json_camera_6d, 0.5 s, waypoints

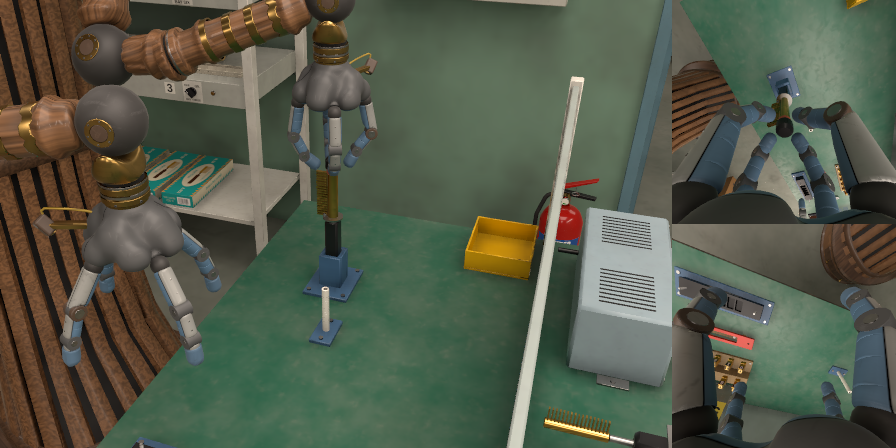R -257 124 936, 1 86 50, 70 -36 61, 195, tips 0 -110 179, 109 0 179, 0 109 179, -109 0 179. L -7 -117 1231, 1 86 50, 100 -5 7, 40, tips 0 30 179, 30 0 179, 0 -30 179, -30 0 179. Camera 1550, -1 -86 -50
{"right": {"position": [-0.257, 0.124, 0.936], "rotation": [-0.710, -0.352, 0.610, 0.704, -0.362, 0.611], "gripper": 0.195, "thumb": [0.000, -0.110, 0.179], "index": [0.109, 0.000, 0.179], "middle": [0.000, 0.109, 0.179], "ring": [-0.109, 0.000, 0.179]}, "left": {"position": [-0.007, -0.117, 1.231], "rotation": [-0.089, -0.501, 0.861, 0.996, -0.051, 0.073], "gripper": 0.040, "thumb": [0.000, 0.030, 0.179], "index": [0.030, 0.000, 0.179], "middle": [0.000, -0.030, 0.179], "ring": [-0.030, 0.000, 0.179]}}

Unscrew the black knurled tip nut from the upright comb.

{"right": {"position": [-0.257, 0.124, 0.936], "rotation": [-0.710, -0.351, 0.610, 0.704, -0.361, 0.612], "gripper": 0.195, "thumb": [0.000, -0.110, 0.179], "index": [0.109, 0.000, 0.179], "middle": [0.000, 0.109, 0.179], "ring": [-0.109, 0.000, 0.179]}, "left": {"position": [-0.007, -0.117, 1.231], "rotation": [-0.221, -0.491, 0.842, 0.975, -0.118, 0.188], "gripper": 0.020, "thumb": [0.000, 0.020, 0.179], "index": [0.018, 0.000, 0.179], "middle": [0.000, -0.019, 0.179], "ring": [-0.019, 0.000, 0.179]}}
